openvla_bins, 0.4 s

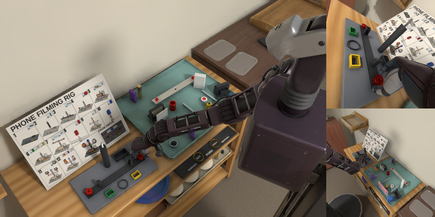R -96 200 1343, 1 66 75, -100 -7 7, 18, tips 11 18 105, 15 60 105, 6 37 59, -8 34 53, -18 34 47. Base. Camera 1184, -1 -65 -76

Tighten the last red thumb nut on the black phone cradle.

128 128 128 128 128 128 3 124 138 128 132 119 127 128 128 128 128 128 128 128 128 128 128 128 128
